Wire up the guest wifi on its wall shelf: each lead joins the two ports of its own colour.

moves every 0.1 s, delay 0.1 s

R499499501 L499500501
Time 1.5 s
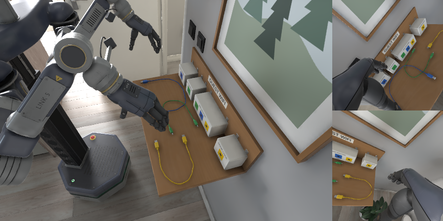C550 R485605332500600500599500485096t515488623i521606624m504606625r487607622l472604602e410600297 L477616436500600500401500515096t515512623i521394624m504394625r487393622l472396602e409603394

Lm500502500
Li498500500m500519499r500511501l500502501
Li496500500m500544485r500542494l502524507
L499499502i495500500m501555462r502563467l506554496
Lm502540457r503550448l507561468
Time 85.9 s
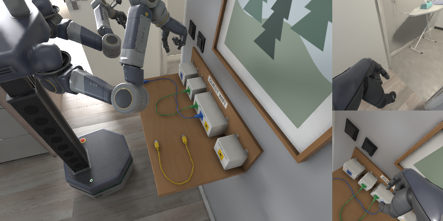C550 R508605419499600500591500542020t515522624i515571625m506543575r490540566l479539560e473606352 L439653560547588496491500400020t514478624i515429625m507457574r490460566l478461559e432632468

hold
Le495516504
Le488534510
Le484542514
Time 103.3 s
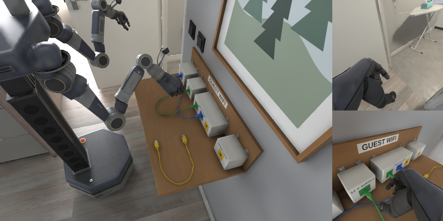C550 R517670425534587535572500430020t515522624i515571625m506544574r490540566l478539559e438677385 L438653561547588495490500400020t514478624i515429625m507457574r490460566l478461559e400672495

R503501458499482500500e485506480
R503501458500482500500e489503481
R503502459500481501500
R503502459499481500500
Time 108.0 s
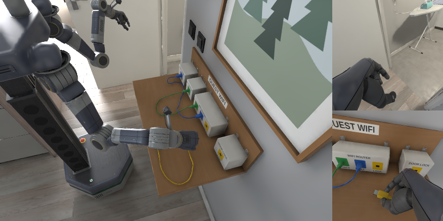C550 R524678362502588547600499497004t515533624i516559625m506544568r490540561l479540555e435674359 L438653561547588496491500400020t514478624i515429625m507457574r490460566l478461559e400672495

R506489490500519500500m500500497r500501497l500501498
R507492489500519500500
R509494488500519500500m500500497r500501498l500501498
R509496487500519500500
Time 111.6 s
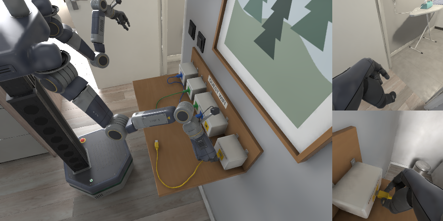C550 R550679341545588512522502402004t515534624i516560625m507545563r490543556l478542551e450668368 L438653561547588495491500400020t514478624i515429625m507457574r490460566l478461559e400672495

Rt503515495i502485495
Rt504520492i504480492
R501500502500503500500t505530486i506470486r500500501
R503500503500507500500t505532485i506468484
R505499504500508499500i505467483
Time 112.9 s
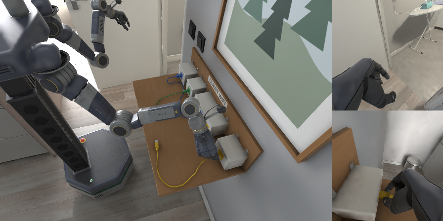C550 R553679342546589504505502400001t511537623i516561626m507545563r490543556l478542551e455664370 L438653561547588495490500400020t514478624i515429625m507457574r490460566l478461559e400672495

R505499506
hold
hold
R501499503500495499500t512525489i506470486
R498500500500492499500t512523491i505473488
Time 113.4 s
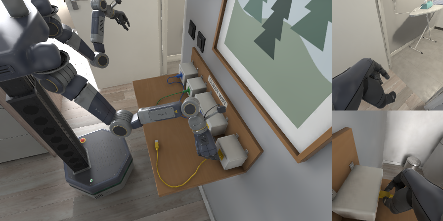C550 R553679342546589504506501400001t512537623i516561626m507545563r490543556l478542551e455664370 L438653561547588496490500400020t514478624i515429625m507457574r490460566l478461559e400672495

R497500499500492500500t511521491i505475489
R496499498500493500500t509520492i504477490
Rt508519492i504478491
Rt508519493
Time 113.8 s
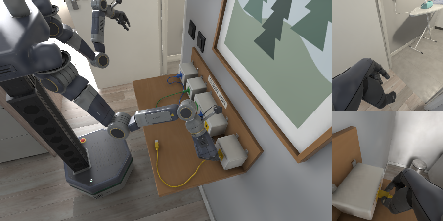C550 R552680342546588509517501401002t516535624i515560625m507545563r490543556l478542551e452667369 L438653561547588496491500400020t514478624i515429625m507457574r490460566l478461559e400672495

Rt507519493i503480492
hold
hold
Rt506519493
Rt503510497i501490497
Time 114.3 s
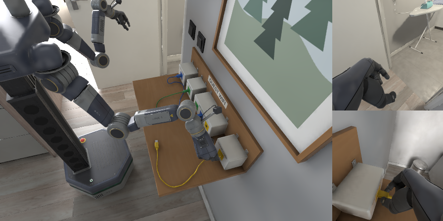C550 R552680342546588509517501401004t516534624i515561626m507545563r490543556l478542551e451667369 L438653561547588496491500400020t514478624i515429625m507457574r490460566l478461559e400672495

Rt500501500i500500501
Rt500499500i500502500
Rt500498500i500502500
Rt500497499i499503499
Rt500492500i499507500m500500502r500499502l500499501
Rt500491500i500508500m500500504r500497503l501497503
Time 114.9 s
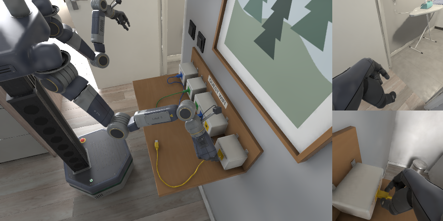C550 R552680341546588509517501401008t516531624i515564625m507545563r490543556l478542551e451667369 L438653561547588495491500400020t514478624i515429625m507457574r490460566l478461559e400672495

Ri500506500m500499504r500499505l500499504
Rt499496501m500499507r500499503l500499503
Rt499498500m500499507r500501505l501499506
Rm500500502r500499505
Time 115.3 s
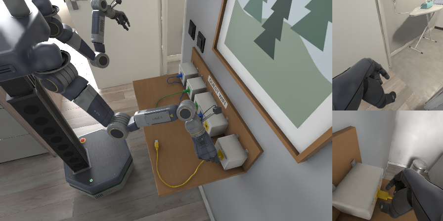C550 R552680341546588509517501401020t515522625i515571626m507544570r490541561l478540555e451667369 L438653561547588495491500400020t514478624i515429625m507457574r490460566l478461559e400672495

Rm500500502r500499505
R499498500m500500502r500500502
R499497500r500500501
R495492500
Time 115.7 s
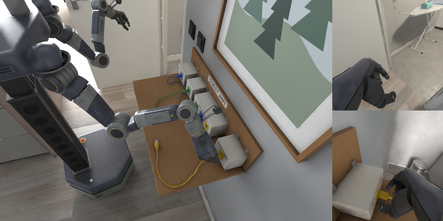C550 R552679341546588509517501401020t515522624i515571626m507543573r490541566l479539559e451667369 L438653561547588495491500400020t514478624i515429625m507457574r490460566l478461559e400672495

R489485500
R484482499501497500500
R484483500500491500500e492505492
R482487501500486500500
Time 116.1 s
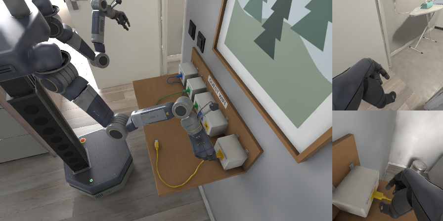C550 R547673341546588511520502402020t515522624i515571626m507543574r490540566l479539559e450667368 L438653561547588495491500400020t514478624i515429625m507457574r490460566l478461559e400672495

R478491502500484500500
R475493504500483500500
R474496505500482500500
R474497505500482500500
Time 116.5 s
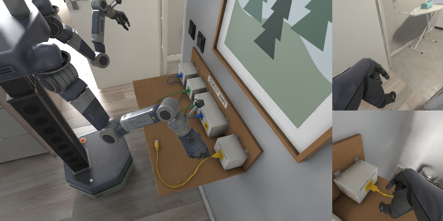C550 R538670343542588521543501410020t515522624i515571626m507543574r490540566l479539559e443672366 L438653561547588495491500400020t514478624i515429625m507457574r490460566l478461559e400672495

R474498505500482500500
R474499505500482500500
R474500505500482500500
R475501506500482500500
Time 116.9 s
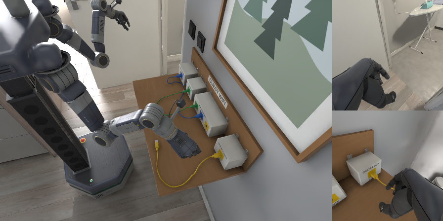C550 R525670346533588532569501427020t515522624i515571626m507543574r490540566l479539559e433677365 L438653561547588495491500400020t514478624i515429625m507457574r490460566l478461559e400672495

R475501506500482500500
R474501506500482500500
R475501506500482500500
R475502506501482500500
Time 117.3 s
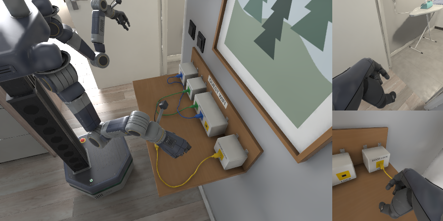C550 R515670349525589539584500445020t515522624i515571626m507543574r490540566l479539559e429679365 L438653561547588495491500400020t514478624i515429625m507457574r490460566l478461559e400672495

R475502506501482500500
R475503506500482500500
R475503506500482500500
R475504506500482500500
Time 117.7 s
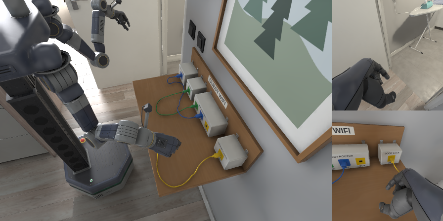C550 R503672352512588545596500473020t515522624i515571626m507543574r490540566l479539559e424680365 L438653561547588495491500400020t514478624i515429625m507457574r490460566l478461559e400672495

R475506506500482500500
R477508506500483500500
R479510505500483500500
R482511504501485500500
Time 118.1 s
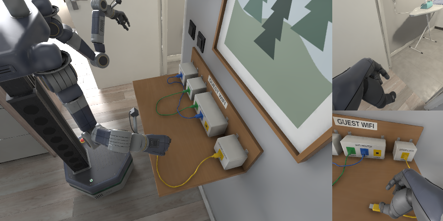C550 R493675355501589547600500499020t515522624i515571626m507543574r490540566l479539559e421681365 L438653561547588495491500400020t514478624i515429625m507457574r490460566l478461559e400672495

R485510503501490500500
R490506502500494501500
R495502501
hold
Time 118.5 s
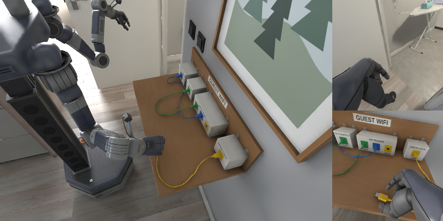C550 R488678356495588547599500510020t515522624i515571626m507543574r490540566l479539559e420681366 L438653561547588495491500400020t514478624i515429625m507457574r490460566l478461559e400672495

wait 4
R499499499
Re497499497
hold
hold
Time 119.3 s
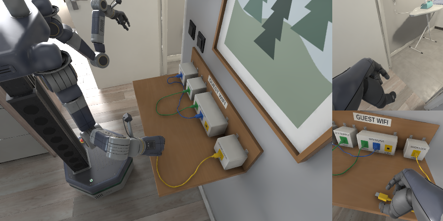C550 R488678356495588547600501510020t515522624i515571626m507543574r490540566l479539559e419681365 L438653561547588495491500400020t514478624i515429625m507457574r490460566l478461559e400672495

hold
R503506501
R506512501t500504500i500496500
R505515500
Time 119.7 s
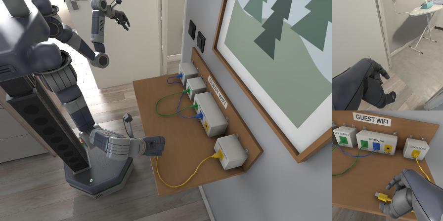C550 R489679356495588547600500510020t515522624i515571626m507543574r490540566l479539559e419681365 L438653561547588495491500400020t514478624i515429625m507457574r490460566l478461559e400672495

R502515500500500499500t500504500
R499513500t500504500i500494499
R499509500t500501500i500496500
R499506500t500503500i500495500
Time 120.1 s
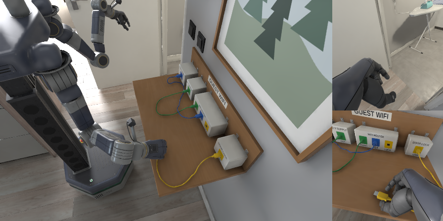C550 R491686356495588547599500510013t515527624i515567625m507543574r490540566l479539559e417682368 L438653561547588495491500400020t514478624i515429625m507457574r490460566l478461559e400672495

R499504500t500503500i500496500
Rt500504500i501495500
Rt500504500i501495500
Rt499504500i500495500
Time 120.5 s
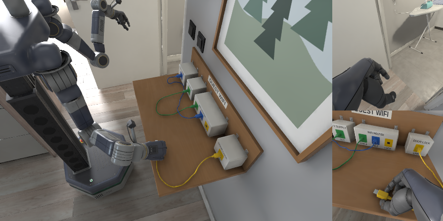C550 R491688356495588547600500510008t516529624i515561625m507543574r490540566l479539559e417682369 L438653561547588495491500400020t514478624i515429625m507457574r490460566l478461559e400672495

Rt499505500
R499498501t500507498i501493498r500500499
R499496501t500514495i502487494m500500497r500500497l500500498
R500491501500502500500t501517494i503483493l501500497
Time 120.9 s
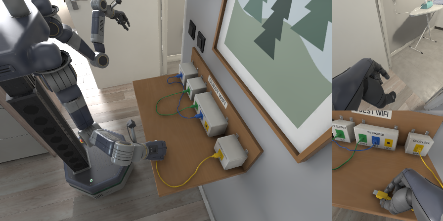C550 R491687356495588547600500510005t515531625i516558626m507543574r490540565l479539559e417682368 L438653561547588495491500400020t514478624i515429625m507457574r490460566l478461559e400672495

R501485501500505500500t501510497i502490496m500500497r500500497
R502481501500510500500t501508498i501493498m500500497r500500497l501501497
R503479502500514500500m500500497r500500497
R507480504500516499500m500500497r500500497l500500498
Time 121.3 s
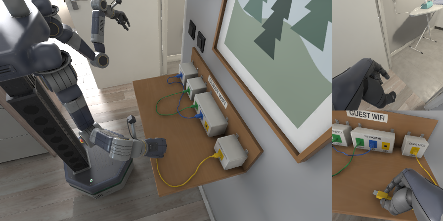C550 R492682356499588547600500502004t515531624i516557625m507544570r490540562l479539556e418682368 L438653561547588495491500400020t514478624i515429625m507457574r490460566l478461559e400672495

R511483506500517499500m500500497r500500497l500500498
R516488509500518500500
R518492510500518501500m500500497r500501498l500501498
R519494510500518500500
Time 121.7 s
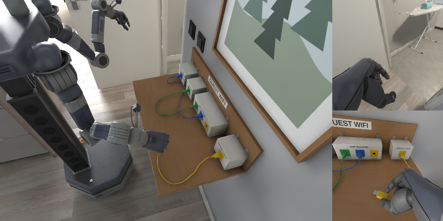C550 R497675359511588546597500476005t515531624i516558625m507544567r490540559l479539553e418683370 L438653561547588496491500400020t514478624i515429625m507457574r490460566l478461559e400672495

R519496510500518499500m500500497r500501498
R519498510500518500500
R519498510500517500500m500501498r499501499l500501499
R520499510500517500500
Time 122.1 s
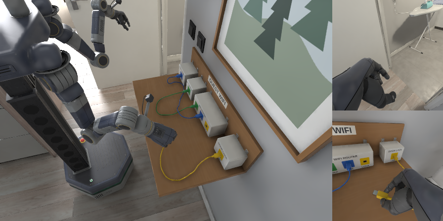C550 R506674363523588541587501451005t515531624i516558625m507544563r490541557l479540552e419683372 L438653561547588495491500400020t514478624i515429625m507457574r490460566l478461559e400672495

R520500511500518500500
R520500511500518499500r500501499
R520501510500518499500
R519502510500518500500
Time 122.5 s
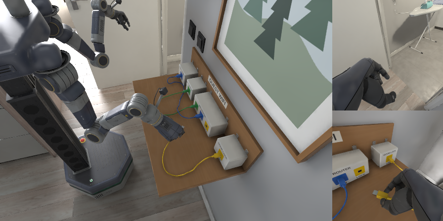C550 R516674367533588534571500430005t515531624i516558625m507545562r490542556l478541551e423682374 L438653561547588495491500400020t514478624i515429625m507457574r490460566l478461559e400672495

R519502510500518500500
R520504511500518500500e520493500
R520506510500518500500
R518508509500517500500
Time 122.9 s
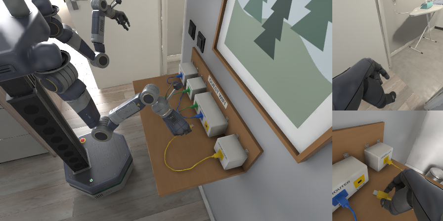C550 R525675372540588524550500414005t515531624i516558625m507545562r490543556l478541551e430680374 L438653561547588495491500400020t514478624i515429625m507457574r490460566l478461559e400672495

R515509508500515499500
R512508506500512499500
R508505505500508500500
R504502503500504500500
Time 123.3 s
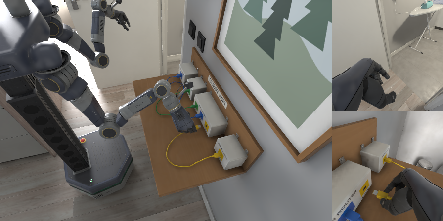C550 R533679375545588513528500404005t515531624i516558625m507545562r490543556l478541551e439676377 L438653561547588495491500400020t514478624i515429625m507457574r490460566l478461559e400672495

hold
hold
hold
R504499500500501500500
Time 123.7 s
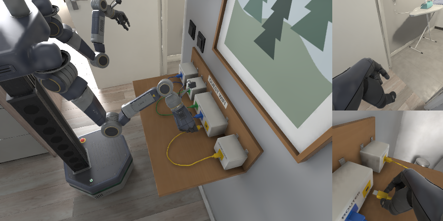C550 R534680375546588512526500403005t515531624i516558625m507545562r490543556l478541551e439676377 L438653561547588495491500400020t514478624i515429625m507457574r490460566l478461559e400672495

R510499500500502500500t502508498r500501500l500501500
R510499501
R506500502
R504499501
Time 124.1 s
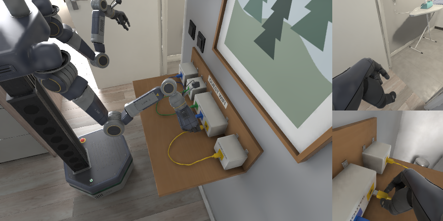C550 R538680376546588511524500403005t516531624i516558625m507545562r490543556l478542551e442675377 L438653561547588495491500400020t514478624i515429625m507457574r490460566l478461559e400672495

R503499500
R503498501500501499500
R503498501500502499500
R503499502500503500500t502509498i501491497
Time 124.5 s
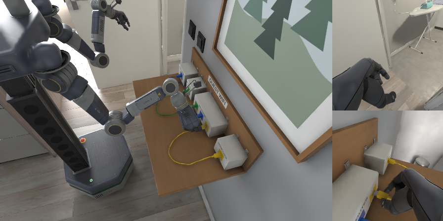C550 R539679376546588511523500403005t515531624i516558625m507545562r490543556l478542551e443674378 L438653561547588495491500400020t514478624i515429625m507457574r490460566l478461559e400672495

R504500502500504500500t503511497i502489496
Rt502509498i501491497
Rt503511497i502489496
Rt503513496i502487495
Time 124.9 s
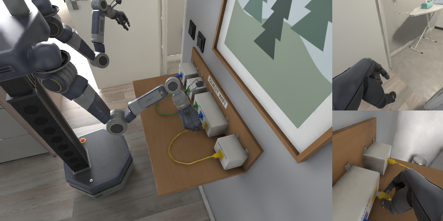C550 R541680376546588509519500402005t515531624i516558625m507545562r490543556l478542551e445673378 L438653561547588495491500400020t514478624i515429625m507457574r490460566l478461559e400672495

Rt503515495i503486494
Rt503518494i503483493
R498499499500497500500t503519494i503482493
R494500498500495500500
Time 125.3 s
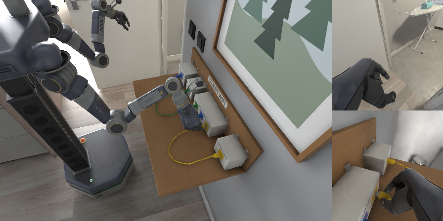C550 R540679376546588510521500402004t516532624i516557625m507545562r490543556l478542551e445673378 L438653561547588495491500400020t514478624i515429625m507457574r490460566l478461559e400672495

R491500497t502516495i502485494
R490499497t501509497i501491497
R490499497t501507498i501493498
R491500497
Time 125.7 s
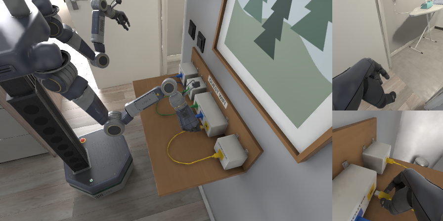C550 R537680376546588511524500403005t516531624i516558625m507545562r490543556l478542551e442675378 L438653561547588495491500400020t514478624i515429625m507457574r490460566l478461559e400672495

hold
R498499499i501492497
hold
hold
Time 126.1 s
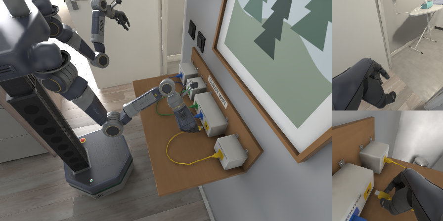C550 R536680375546588511523500403005t516531624i516558625m507545562r490543556l478542551e441676377 L438653561547588495491500400020t514478624i515429625m507457574r490460566l478461559e400672495

R504499502498496499500
R508498504495493499500
R508498504496495500500
R506499502
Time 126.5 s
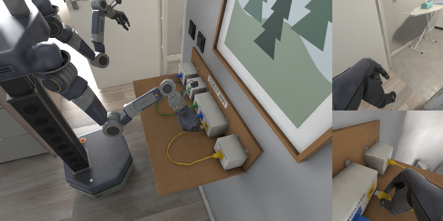C550 R538679376546589510529495405005t516531624i516558625m507545562r490543556l478542551e441675377 L438653561547588495491500400020t514478624i515429625m507457574r490460566l478461559e400672495

R505499502
R503499501
R502498501500501499500
R502498501500502499500
